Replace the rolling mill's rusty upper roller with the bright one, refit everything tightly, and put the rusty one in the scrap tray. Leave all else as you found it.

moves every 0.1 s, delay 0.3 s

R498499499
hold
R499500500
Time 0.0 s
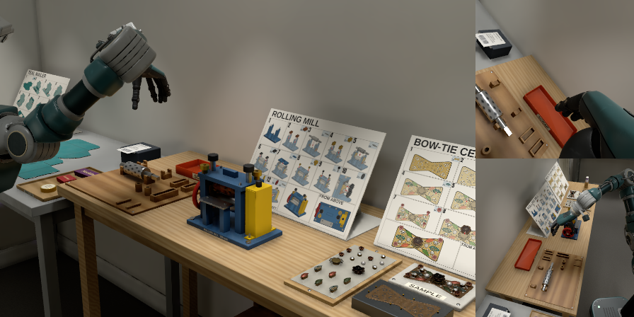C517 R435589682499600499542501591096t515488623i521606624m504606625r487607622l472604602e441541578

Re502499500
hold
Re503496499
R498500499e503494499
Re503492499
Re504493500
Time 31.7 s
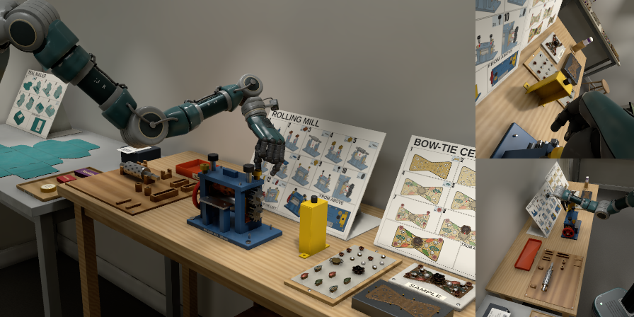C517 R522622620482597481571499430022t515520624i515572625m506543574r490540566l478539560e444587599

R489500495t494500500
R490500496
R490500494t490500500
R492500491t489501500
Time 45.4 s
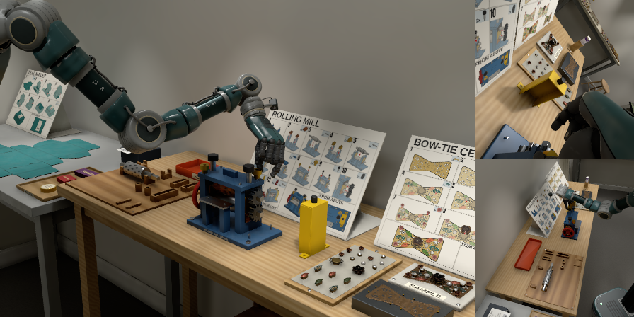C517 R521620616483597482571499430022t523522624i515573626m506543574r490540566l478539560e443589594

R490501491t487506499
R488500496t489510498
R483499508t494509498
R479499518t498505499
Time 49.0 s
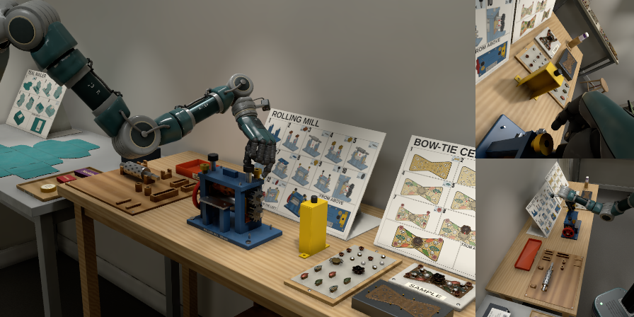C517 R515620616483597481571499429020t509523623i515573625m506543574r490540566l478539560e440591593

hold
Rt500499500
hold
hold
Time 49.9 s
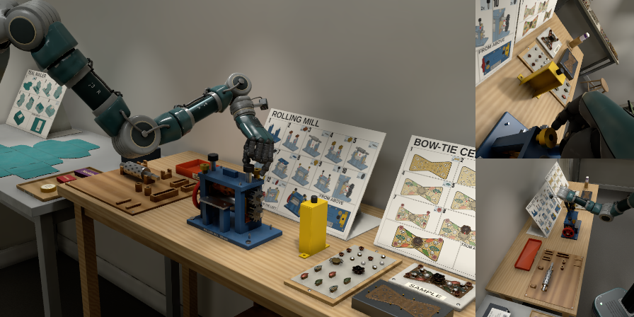C517 R513620618483597481571499430023t515521624i515573625m506543574r490540566l478539560e440592593

R504500505
R504499505i501495499
R504499505i501494499
R507499502i501493499
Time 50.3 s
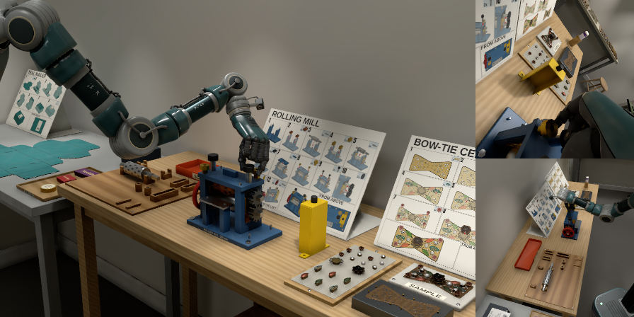C517 R511621620483597481571499429025t515521624i514577626m506543574r490540566l478539560e439593594

R509499499i501492499
R505499494i501492499
R499499490i501494500
R497498491
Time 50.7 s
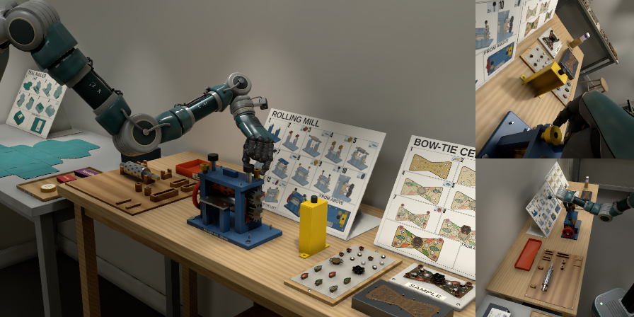C517 R514621621483597481571499429024t515520624i515576625m506543574r490540566l478539560e440591596

Ri500500501
Ri499503500
Ri499504500
hold
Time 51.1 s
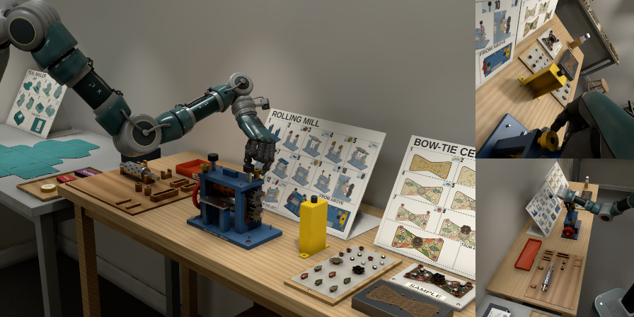C517 R515620618483597481571499430021t515520624i516569625m506543574r490540566l478539560e440591594

hold
hold
R499500499500507500500
R499500498500515500500
R499499499500518500500
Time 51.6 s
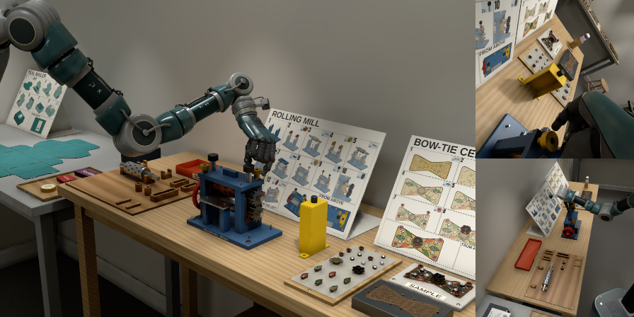C517 R515620618483597481571499430023t515521624i515573625m506543574r490540566l478539560e441591594

R500499498500518500500e505491521
R500499497500518499500e502492528
R498499498500518499500e500491531
R498499499500517500500e501488530
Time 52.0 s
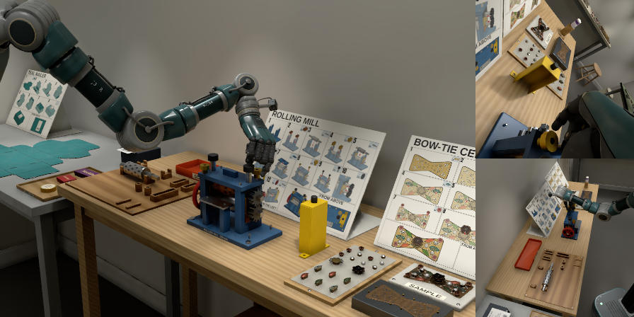C517 R515621618480597484558499419023t515521624i515573625m506543574r490540566l478539560e442589599

R498499499500517500500e504485528
R498499498500518500500e506483524
R498499498499517500500e508482520
R499499498499510500500
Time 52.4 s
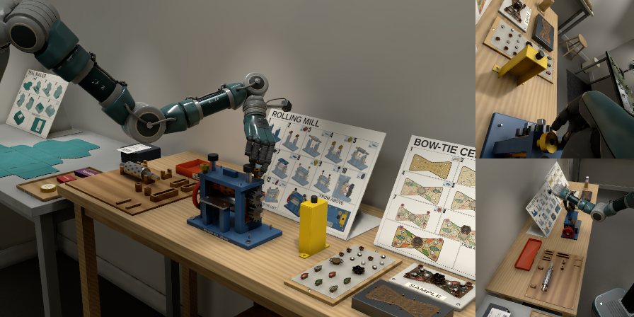C517 R515620618477597490535499406023t515520624i515573625m506543574r490540566l478539560e442586611

R499499499
hold
hold
Rt500504500i500495500
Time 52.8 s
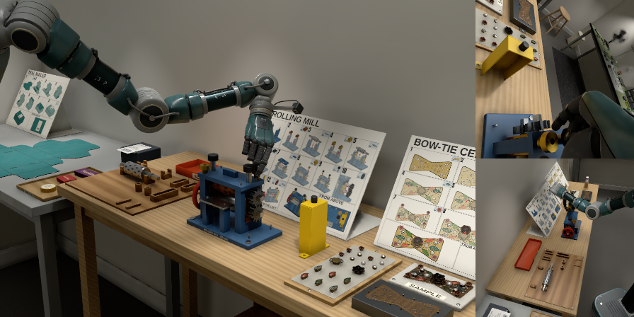C517 R515621618475597495513498401023t515520624i515573625m506543574r490540566l478539560e444580619

hold
Rt500504500i500495500
Rt500503500i500495500
Rt500503500i500495500
Rt500503500i500495500
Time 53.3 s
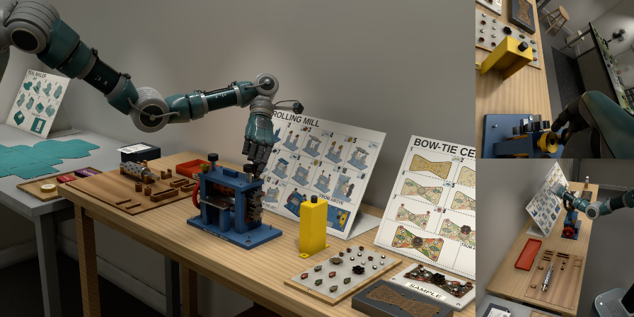C517 R515620618475597495513498401018t515523624i515570625m506543574r490540566l478539560e444580619

Rt500499500i500497500
Rt500505499i501493498r500500499l501500499
Rt501512497i502488496m500500497r500500497l501500497
Rt502518495i503484494
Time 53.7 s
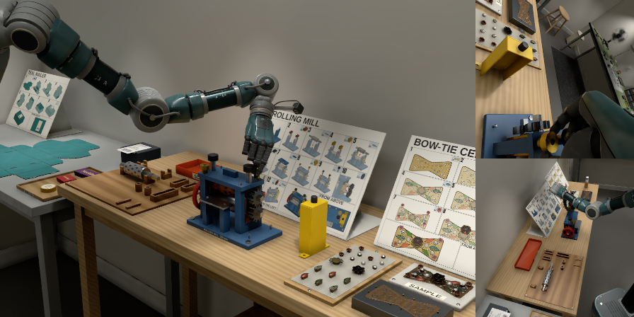C517 R515620618475597495513498401013t515526624i515564626m506543574r490540566l479539560e444580619

Rm500500497r500500497l501500497
R498497499t501518495i502483494m500500497r500500497l501500497
Ri502483494m500500497
Rt502519495i503482494m500500497r500500497l500500498
Rm500500497l500500498
Rm500500497r500501497l500501498
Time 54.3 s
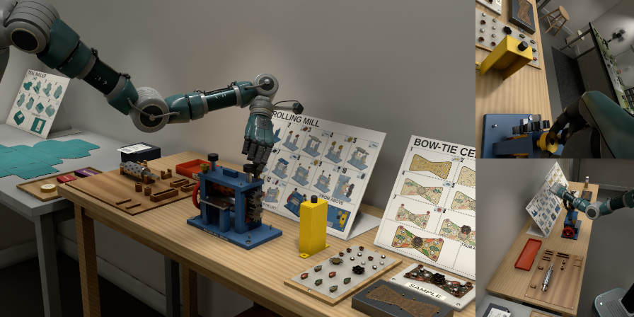C517 R515620618475597495513498401011t515528624i515563625m506544570r490540562l479539556e444580619

Rm500500497l500501498
R499498499500496499500e500499503
R499498499500489500500i503481493m500501498r500501499l500501499e493504505
R499498500500484500500e488508506
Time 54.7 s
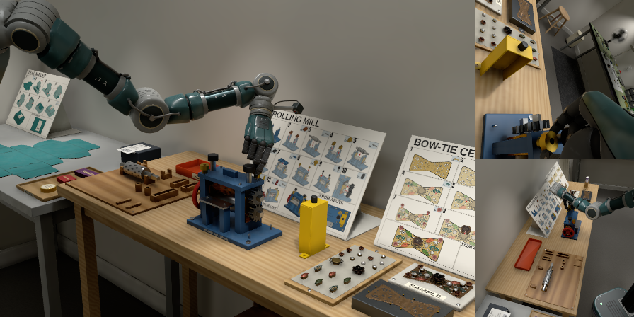C517 R515620618475597495513498401010t516528624i516564625m506544566r490540559l479540553e444581619

R498498500500482500500e486510505
R498498500500481500500t501518494r500501499l500501499e486510504
R499498500500481500500e486509505
R499498499500482500500
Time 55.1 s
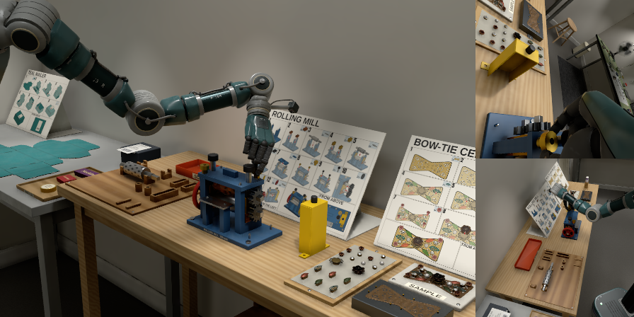C517 R515620618476597492526498404011t516528624i516564625m507545563r490541557l478541552e440583620

R498498500500482500500r499502499
R498498500500482500500
R498497500500482500500
R498497500501482500500
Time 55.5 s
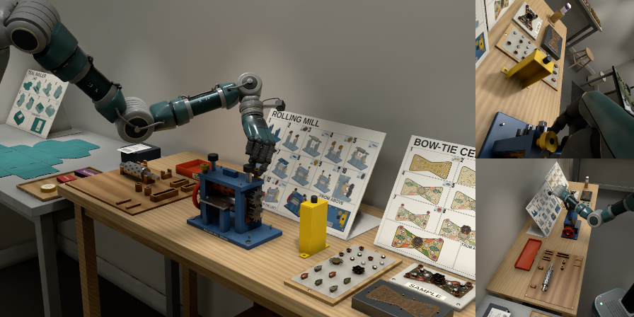C517 R515620618478597486552499414011t516528624i516564625m507545563r490542556l478542551e433589622

R498498500501481500500
R498497500500481499500
R498497500500482499500
R498497500500482500500
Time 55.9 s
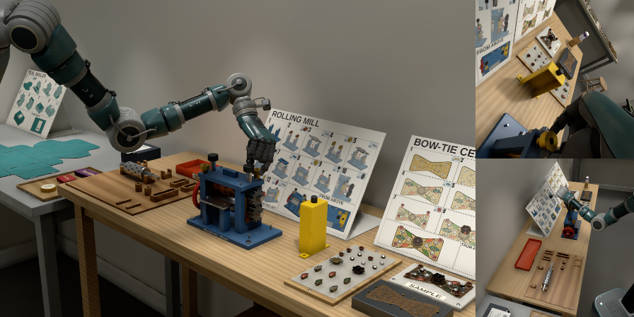C517 R515620618482597481573499431011t516528624i516564625m507545563r490543556l478542551e428594617

R498497500500482500500
R498497500501482500500
R498497500501482500500
R498497500500482500500
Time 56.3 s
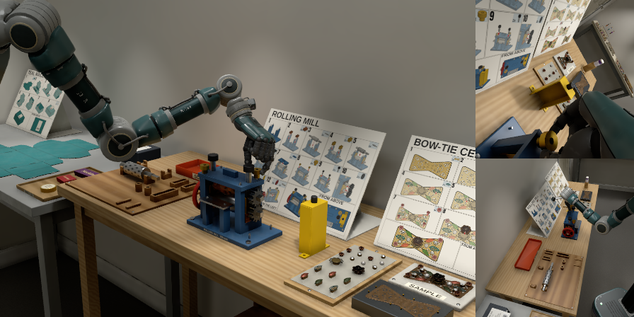C517 R515620618488596476589499454011t516528624i516564625m507545563r490543556l478542551e424598612

R498497500500482500500
R498497500501486500500
R498497499501493500500
hold
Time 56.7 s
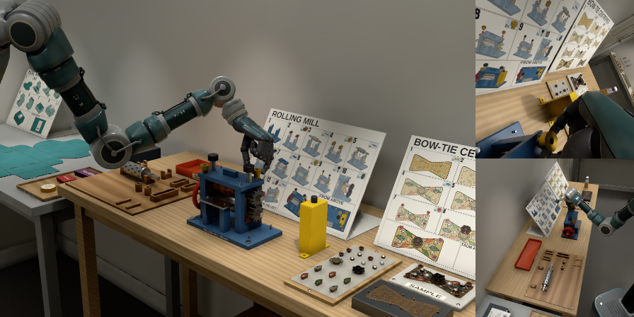C517 R515620618495596474598500479011t516528624i516564625m507545563r490543556l478542551e421602606

hold
R498498500500500500500
R498499500
hold
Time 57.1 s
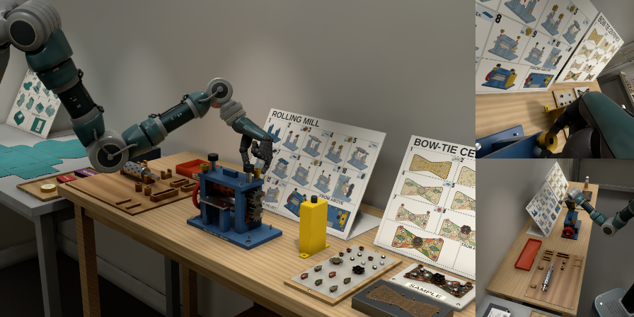C517 R515620618498597474600500492011t516528624i516564625m507545563r490543556l478542551e420603603

hold
Rt500509498i501490497
Rt501500500i500499500
Rt500499500i500501500
R498499499t500498500i500501500
Rt500498500i501501500
Rt500497500i501501500
Rt500495500i500506500m500499504r500498504l501499503
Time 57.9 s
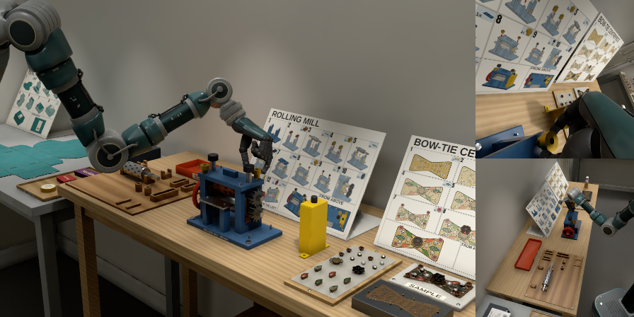C517 R515620618498597474600500492014t516527624i515566626m507545563r490543556l478542551e420603603

Ri499507499m500500506r500499503l500499503
Ri499505499m500500506r500498507l501498506
Rt500498500i500501500m500500506r500500504l500499503
R499499499500504500500m500499505r500500504l500500503
R499499499500511500500r500500502l500500502
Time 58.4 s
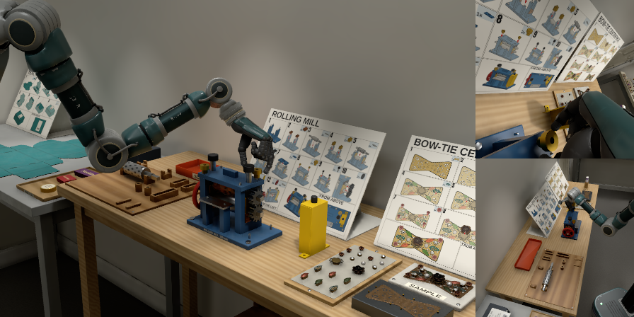C517 R515620618498597474600500492022t516522624i515573625m507544568r490542559l478541554e420603603

R499499499500516500500r500500502
R500500499500518500500
R500499499500519499500r500499501l501500501
R499499499500519499500
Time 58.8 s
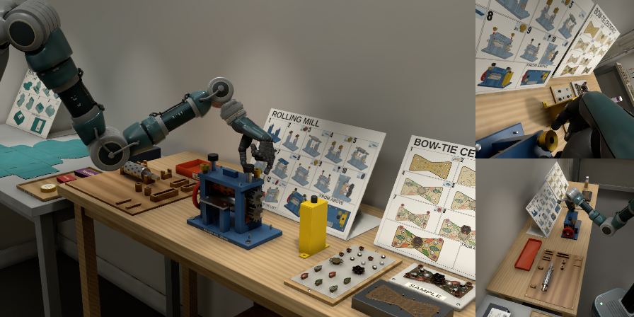C517 R515620618495597475598500482023t515520624i515573625m507543574r490541564l478540558e420602605

R499499499500518500500r500499501
R499499499500518500500l500499501
R499499498500518500500
R500499498499518500500
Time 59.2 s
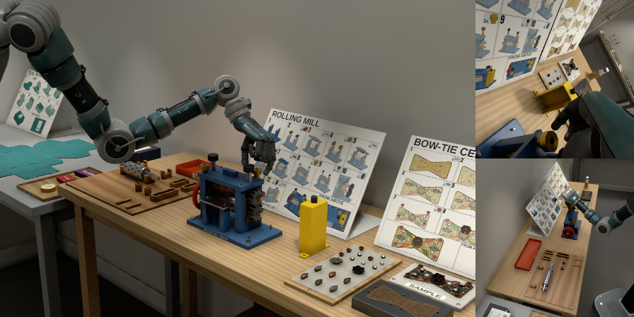C517 R515620618489597477589500455023t515520624i516573625m507543574r490541565l479540559e423599612

R500499499499518500500
R499499499500518500500
R499499498500518499500
R499499498500518499500
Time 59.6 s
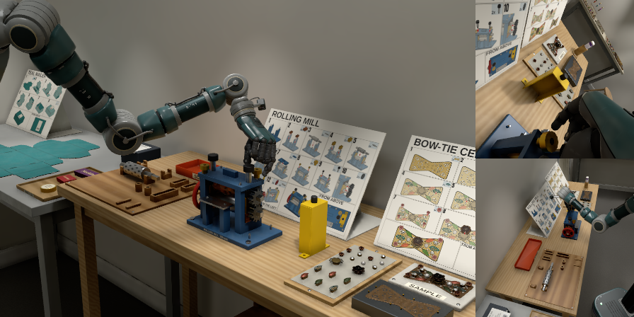C517 R515620618483597480574499433023t515520624i516573625m507543574r490540566l478539560e427595617

R499499499500518500500
R499499499500518500500
R499499498500518500500
R498499498500519500500e514479513
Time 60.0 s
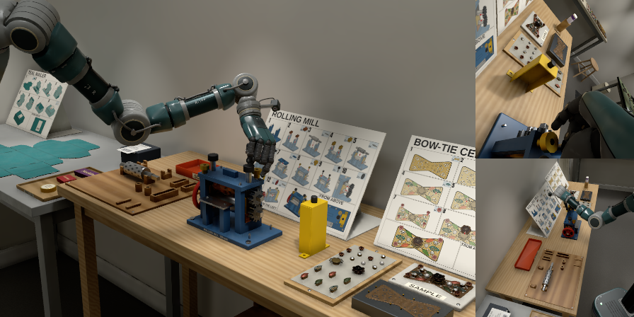C517 R515620618480597485554499416023t515520624i516573625m507543574r490540566l478539560e431590622

R498499498500519500500e514476516
R498499499500518500500e515475513
R498499499500513500500
R499498499500506500500
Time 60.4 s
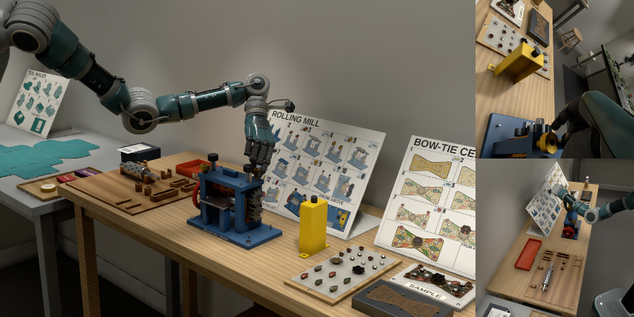C517 R515620618476597492528499404023t515520624i516573625m507543574r490540566l478539560e437583626

hold
hold
hold
Rt500504500i500495500
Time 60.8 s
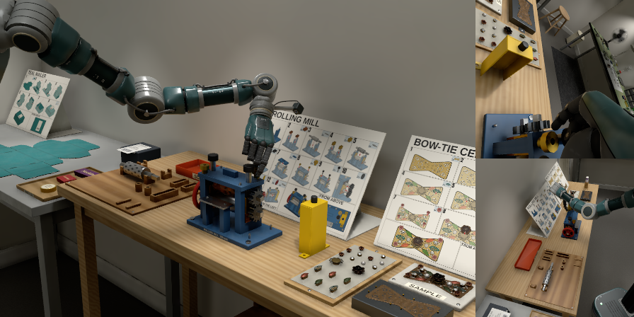C517 R515620618475597495513498401023t515520624i516573625m507543574r490540566l478539560e440576630

hold
Rt499504500i499495500
Rt499503500i499495500
Rt500503500i500495500
Rt500503500i500494500
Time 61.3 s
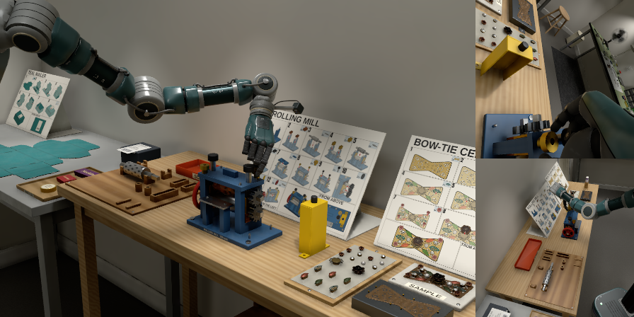C517 R515620618475597495513498401017t516524624i516569625m507543574r490540566l478539560e441576630

Rt500503501i500499500
Rt501500500i500497499
Rt501507498i502490497m500500499r500500499l501500499
Rt501515496i503483495m500500497r500500497l501500497
Rt502519494i504479493
R498499499i503480493m500500497r500500497l501501497
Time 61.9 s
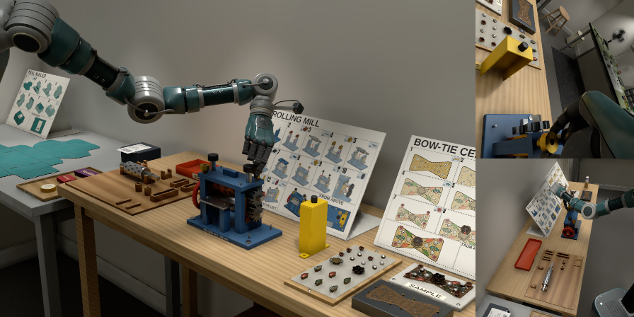C517 R515620618475597495513498401012t515527624i515565626m507543574r490540566l478539560e441576630

Rt502519494i502480493m500500497r500500497l501501497
R499498499i502480493m500500497
Rm500500497r500500497l500500498
R498498499500501499500m500500497l500500498
Rm500500497r500501497l500500498
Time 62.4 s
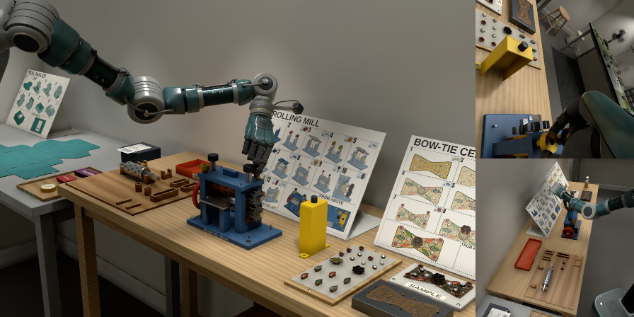C517 R515620618475597495513498401010t515528624i515563625m507543570r490540562l479540555e440576630

hold
Rm500501498l500501499
R498498499500496500500
R498498499500488500500m500501498r500501499l500501499
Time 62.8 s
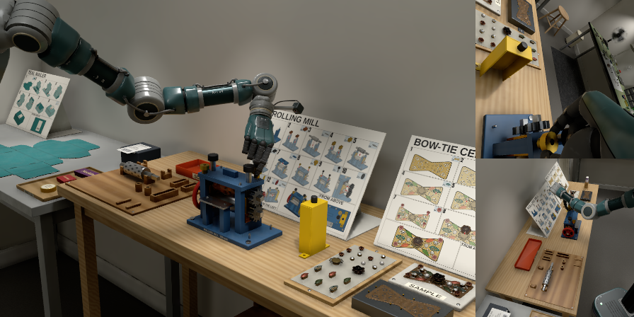C517 R515620618476597495513498401010t515528624i515563625m507544565r490540558l479540553e440576630

R498498500500483500500
R499498500500482500500
R499498500501482500500r499501499l500501499e488510500
R498498500500482500500
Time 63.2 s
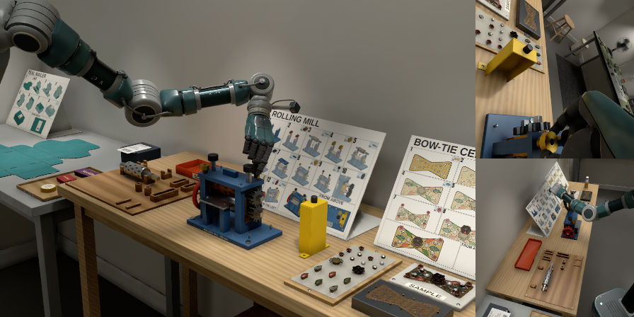C517 R515620618476597492524498403010t516528624i515563625m507545563r490541557l478541552e438578630

R498498500500482500500
R498499499500481500500
R499499499500481500500
R498499499500482500500
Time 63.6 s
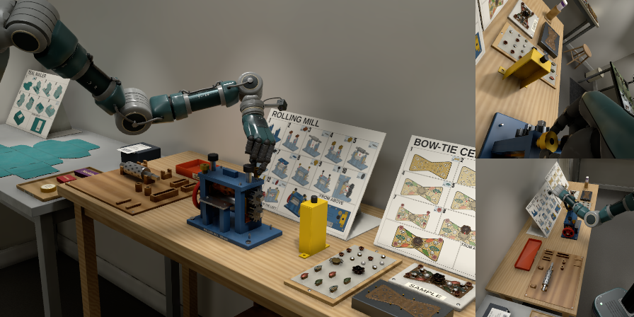C517 R515620618479597486548498413010t517529624i515563626m507545563r490542556l478542551e432584629

R498499500500482500500
R498499500500482500500
R498499500500482500500
R498499499501482500500t499518494i504479492r500501500
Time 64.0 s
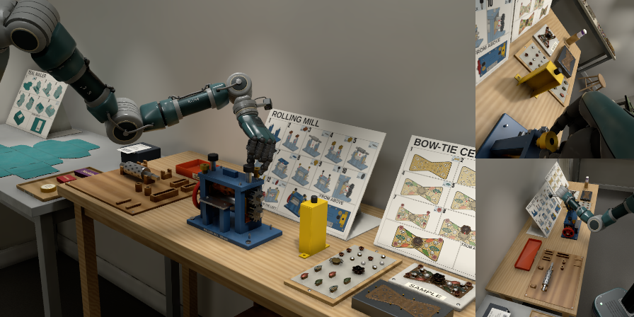C517 R515620618483597481571499429010t517529624i515563626m507545563r489542556l478542551e426590627

R498499499501482500500
R498499499500482500500
R498499500500482500500
R497499500500482500500
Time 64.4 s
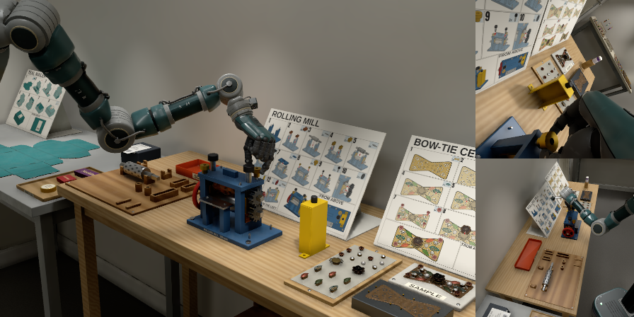C517 R515620618488597477587499451010t516529624i516563626m507545563r490543556l478542551e421595623

R497499499500482500500
R497499499501482501500
R498499499501486501500
R498499499500493500500
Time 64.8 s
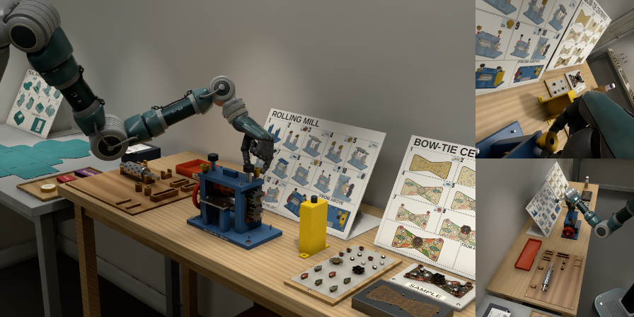C517 R515620618494597474597499476010t515529624i516563626m507545563r490543556l478542551e417599618

hold
hold
hold
R498497499
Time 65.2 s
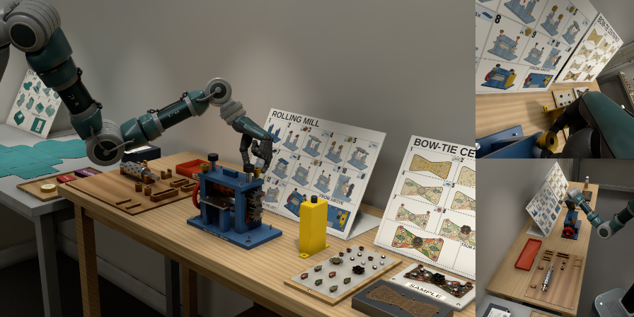C517 R515620618498597474600500492010t515529624i516563626m507545563r490543556l478542551e416601614

R499496499
hold
hold
hold
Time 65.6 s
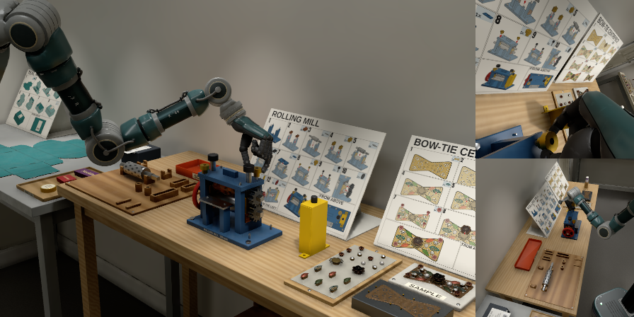C517 R515619618498597474600500492010t515529624i516563626m507545563r490543556l478542551e416601614

hold
Rt501518495
hold
hold
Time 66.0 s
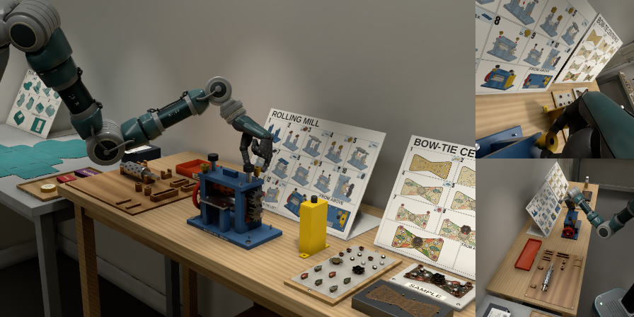C517 R516619618498597474600500492010t515529624i516563626m507545563r490543556l478542551e416601614

R500489499
R501479498
R502474488
R501476476t502519494i502480493
